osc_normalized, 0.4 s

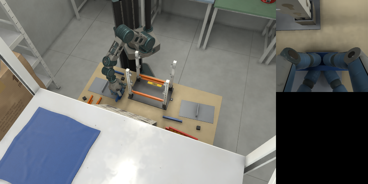R 422 -285 48, 16 16 -97, 3 -99 -16, 14, tips 0 -16 156, 16 0 156, 0 17 156, -17 0 157. Base. Camera 1327 -415 1481, -51 16 -85, 36 93 -4

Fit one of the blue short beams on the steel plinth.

[0.000, 0.001, 0.037, 0.000, 0.000, 0.000, 1.00, 0.000, 0.000, 0.000, 0.000, 0.000, 0.000, 0.000, 0.000, 0.000, 0.000, 0.000, 0.000, 0.000, 0.000, 0.000]
